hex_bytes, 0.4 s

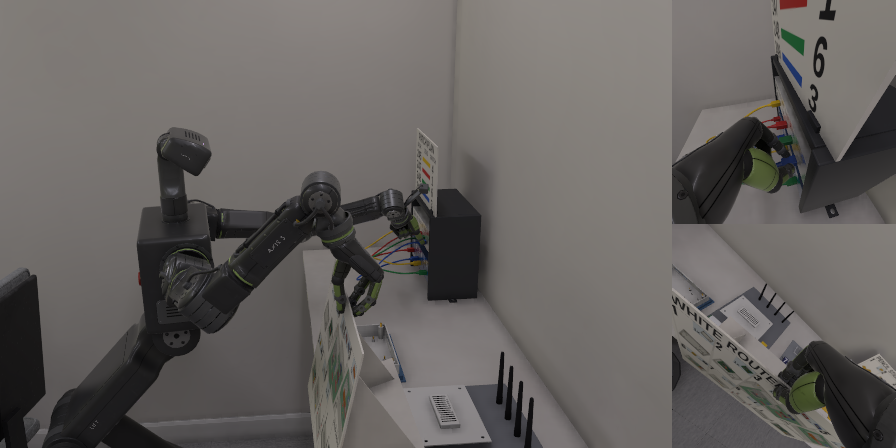R 13 530 1117, -27 96 -5, 94 27 20, 0, tips 15 36 124, 21 49 125, 4 48 124, -12 46 120, -28 48 109. L 247 722 1994, 54 84 10, 17 0 -98, 1, tips 15 -35 123, 16 -57 126, 7 -45 62, -10 -43 55, -22 -42 51. Base. Camera 905, -1 32 95, 100 2 0

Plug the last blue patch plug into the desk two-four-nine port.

7FA7F8803800800800FFF80080080080080080080080080080080080080080080086784283A800800800FFF7E67FA7FC7FC80C7F1800800800800800800800800800800800800
